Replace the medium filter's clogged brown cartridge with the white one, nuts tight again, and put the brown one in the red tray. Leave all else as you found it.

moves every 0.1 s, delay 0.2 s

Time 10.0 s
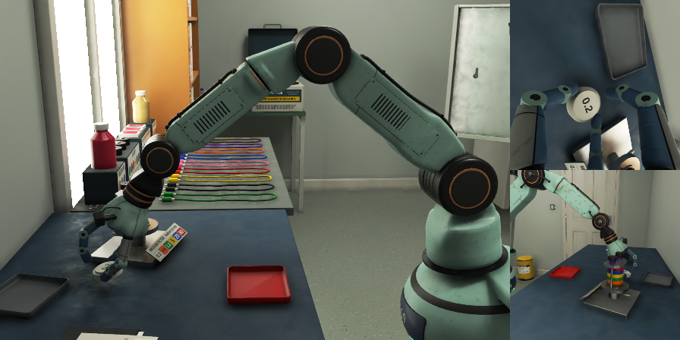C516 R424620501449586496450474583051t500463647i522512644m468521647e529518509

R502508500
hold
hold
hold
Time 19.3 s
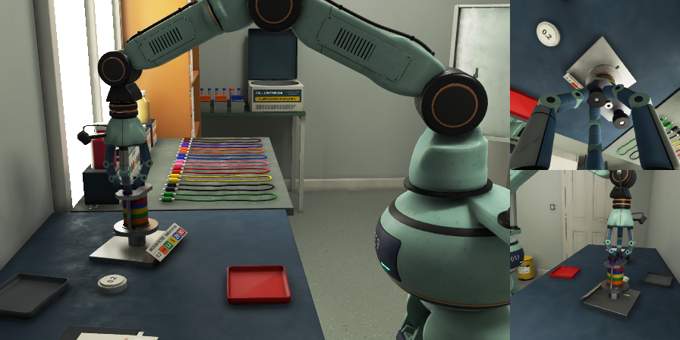C516 R430590540500600500480500598021t500482646i521508647m487508645e510495526

R496499498499446500500t500514494i479485488m515500493
R496499497499447500500t500513494i479486489m514500494
R497499496500446500500m513500494
R498499496500446500500i480486489
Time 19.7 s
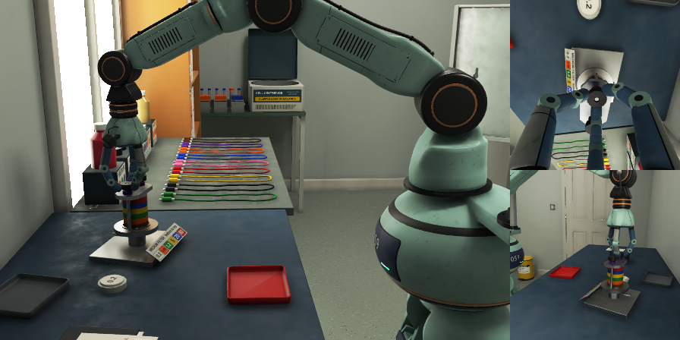C516 R430590541500600500415500553022t500482646i522507647m488510645e510496527

R498499496500447499500
R499499496500446499500i480486489m513499494
R500499495500445499500t500512494
R501499495500447499500
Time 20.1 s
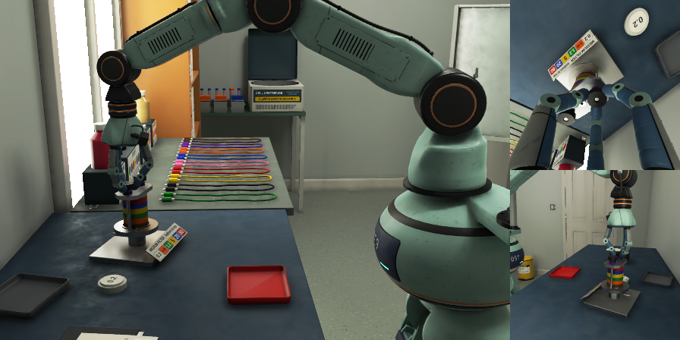C516 R429590541500600501403500474022t500482646i522508647m487510645e510496527

R501499496500446499500i480486489
R502499496499446499500
R502499497499445499500
R503499497500446499500t501512495i480486489m513500495
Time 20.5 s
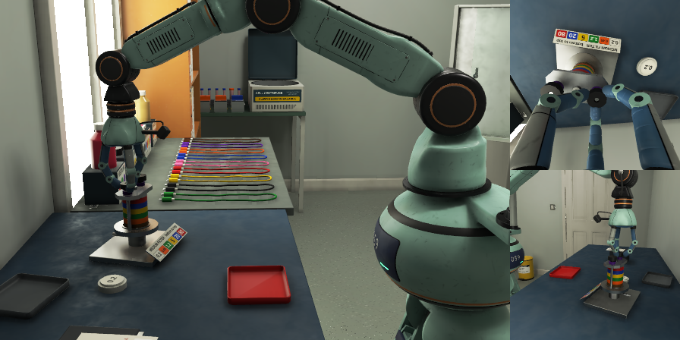C516 R429590541500600501452501412022t500482646i521509647m486509645e510496527

R503499498501446499500
R503499498500446499500
R504499499500448499500
R503499500500457499500
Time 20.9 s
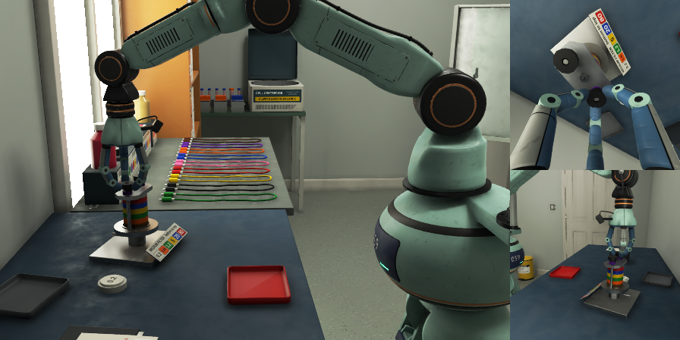C516 R429590540500600501532501405022t500482646i520509647m486509645e510496526

R503499501500468499500
R503499501500482500500t501512494i480487488m512500495
hold
hold
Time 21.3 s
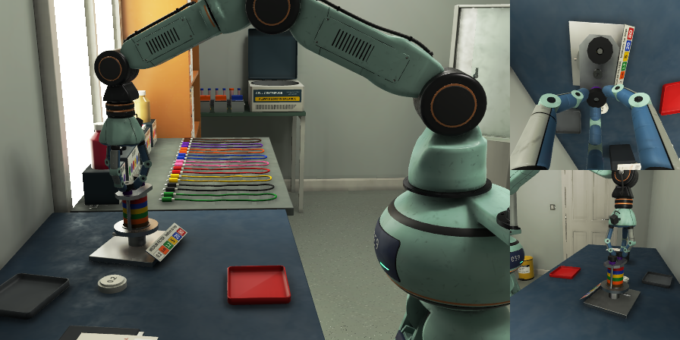C516 R429590540500600500579500438022t500482646i520509647m486509645e510496526

R503499502500502499500t501509496i485490492m508499497
R503499502500503499500t500503499i495496498m503500499
R502499502500503500500t500499500i501501500m499501500
R502499502500505500500t500497500i503502500m498502500
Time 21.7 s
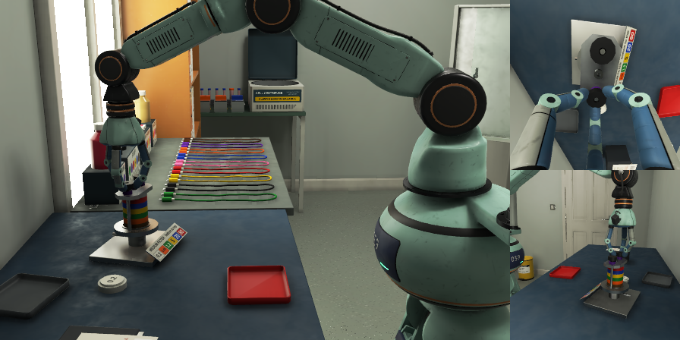C516 R429590540500600500579500439023t500481646i520509647m485508646e510496526

R502500501501514500500t500495500i505502500m497503500
R501500501501525500500t500494500i503503500m495504500
R501500500500538500500t500495499i501502499m495504500
R500500500500550500500i499501499
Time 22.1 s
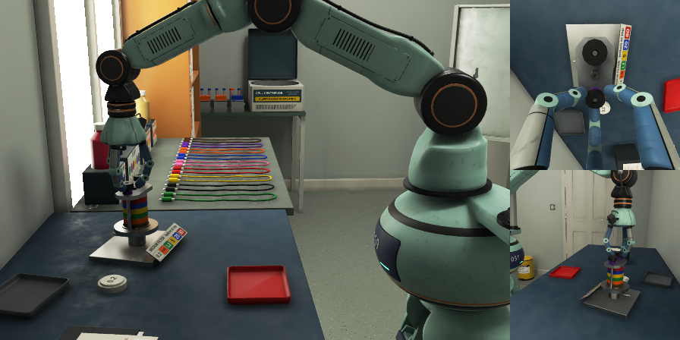C516 R429590540500600501569501428031t500477647i523511648m482510646e510496526

R500500500500555501500t500500499m498501501
R500500500500556501500t500501501
R500500500500555500500t500501501
R500500500500556500500i499500500
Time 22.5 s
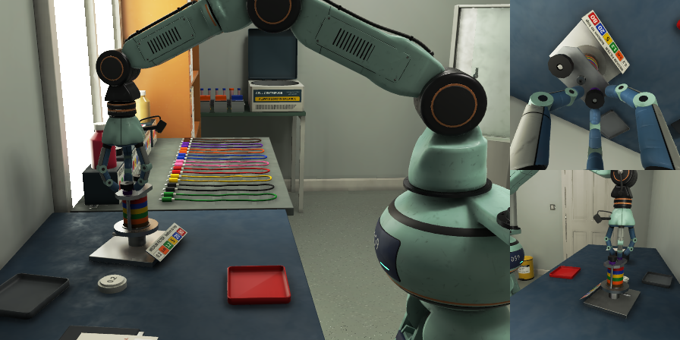C516 R429590540500600501502501400037t500473646i523513647m477514647e510496526

R500500500500555501500
R500500500500556501500
R500500500500556500500
R500500500500556500500
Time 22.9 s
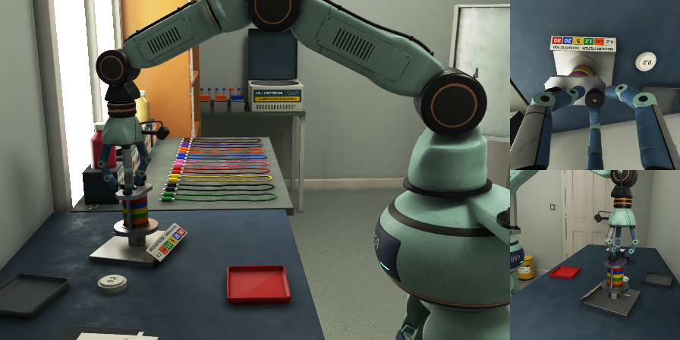C516 R429589540500600501426500432036t500474647i523513647m477513647e510496526

R500500500500557501500
R500500500500556501500
R500500500500555501500
R500500500500555500500
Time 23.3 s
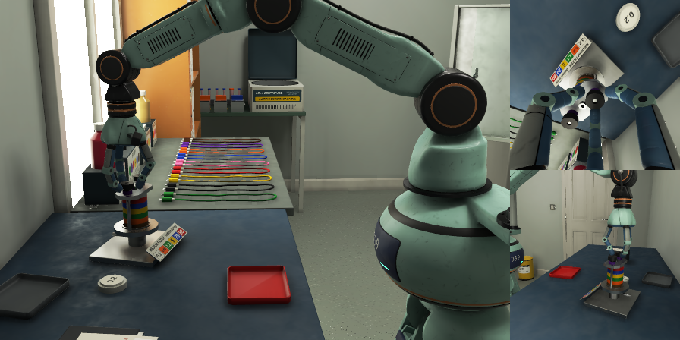C516 R429589540500600500401500511036t500474647i522513647m477513647e510496526

R500500500500556500500
R500500500501556501500
R500500500501555501500
R500500500500557501500
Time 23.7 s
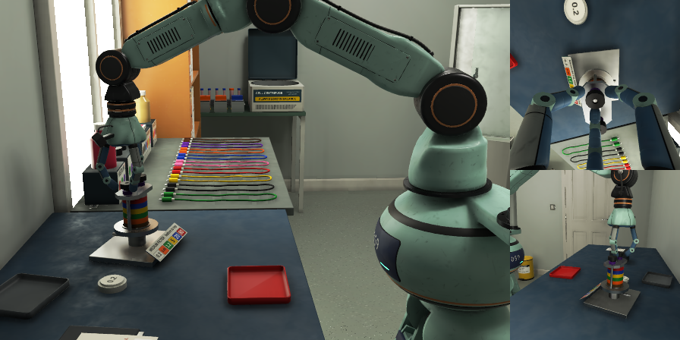C516 R429589540500600500434500575036t500474647i522513647m477513647e510496527

R500500500500557501500
R500500500500556501500
R500500500500556501500
R500500500500556500500
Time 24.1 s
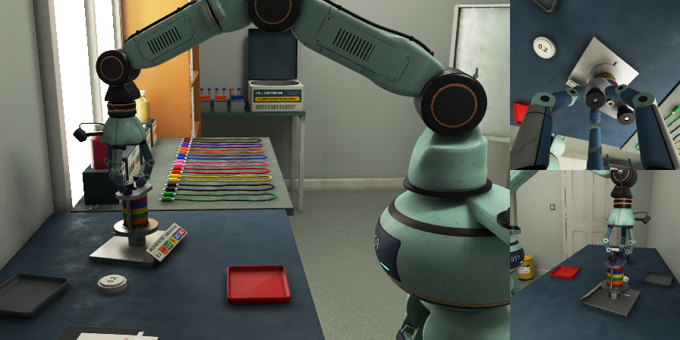C516 R430590540500600501512499599036t500474647i522513647m477513647e510496526

R500500500500555500500
R500500500500552501500
R500500500500532501500
hold
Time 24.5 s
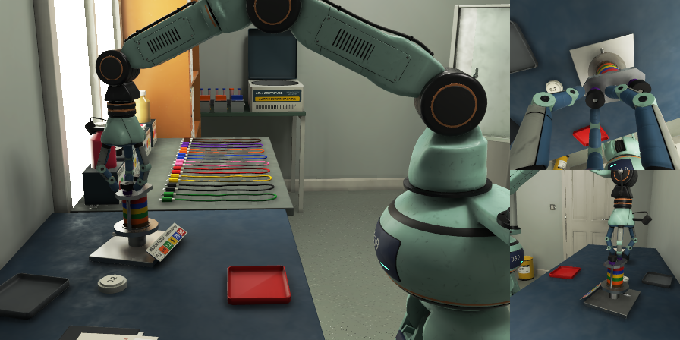C516 R429590540500600500588500548036t500474647i522513647m477513647e510496526

hold
hold
Rt500506500i496498500m505497500
hold
Rt500506500i495498500m505497500
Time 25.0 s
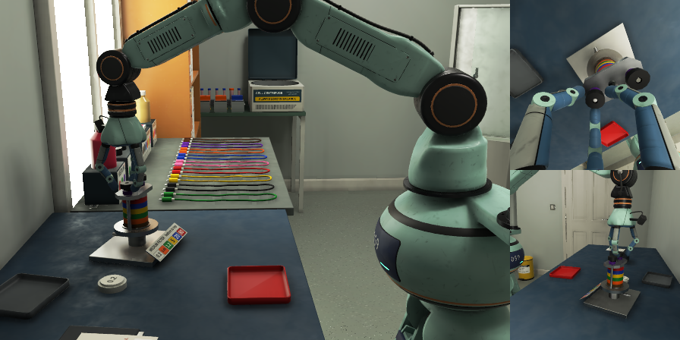C516 R429590540500600500595500531036t500474647i522513647m477513647e510496527

Rt500506500i495498500m505497500
Rt500501500i495497500m501499500
Rt500505497i494496497m507496496
Rt500510495i488493494m513492493
Rt500513494i486492492m516491492
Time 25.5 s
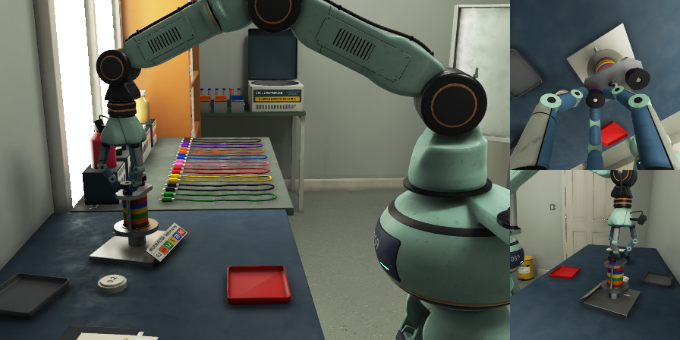C516 R429589540500600500595500531026t500480648i518511648m481511648e510495526

R500500500500488499500t500510496i489494494m512493494
R500500500500465499500i489493494
R500500500500449500500
R500499500500445500500t500511495i489492493m514493493
